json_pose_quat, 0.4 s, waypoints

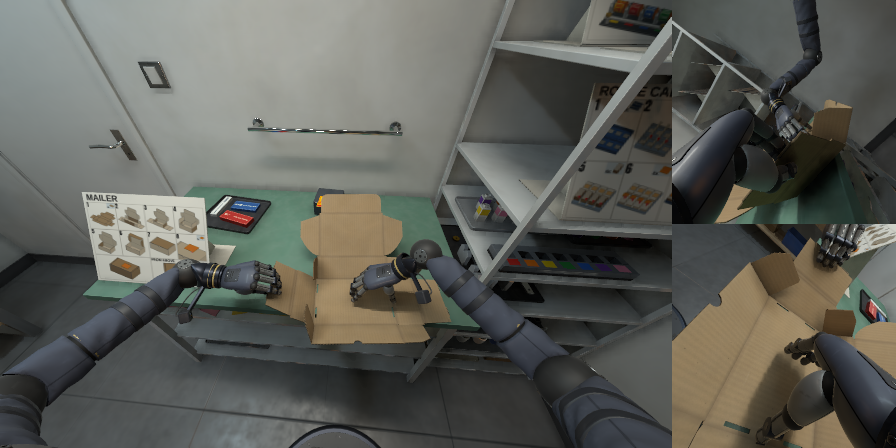R 490 -74 831, 0 0 -100, 0 100 0, 96, tips 15 -12 123, 21 106 124, 4 106 126, -13 104 122, -28 103 103. L 453 202 895, 22 -67 -71, 15 74 -66, 3, tips 16 -36 124, 20 -56 126, 3 -52 125, -12 -50 120, -27 -52 110. Base. Head 5 42. Camera 134 7 1440, 74 6 -67, 9 -100 0
{"right": {"position": [0.490, -0.074, 0.831], "rotation": [0.001, -0.002, -1.000, 0.000], "gripper": 0.096, "thumb": [0.015, -0.012, 0.123], "index": [0.021, 0.106, 0.124], "middle": [0.004, 0.106, 0.126], "ring": [-0.013, 0.104, 0.122], "little": [-0.028, 0.103, 0.103]}, "left": {"position": [0.453, 0.202, 0.895], "rotation": [0.130, 0.031, 0.923, -0.361], "gripper": 0.003, "thumb": [0.016, -0.036, 0.124], "index": [0.020, -0.056, 0.126], "middle": [0.003, -0.052, 0.125], "ring": [-0.012, -0.050, 0.120], "little": [-0.027, -0.052, 0.110]}, "base": [0.000, 0.000, 0.000], "head": [0.085, 0.730]}

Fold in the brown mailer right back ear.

{"right": {"middle": [0.004, 0.107, 0.126], "ring": [-0.013, 0.107, 0.122], "little": [-0.028, 0.105, 0.102]}, "left": {"gripper": 0.055, "thumb": [0.015, -0.006, 0.125], "index": [0.021, -0.083, 0.126], "middle": [0.004, -0.083, 0.125], "ring": [-0.013, -0.082, 0.122], "little": [-0.028, -0.082, 0.111]}}
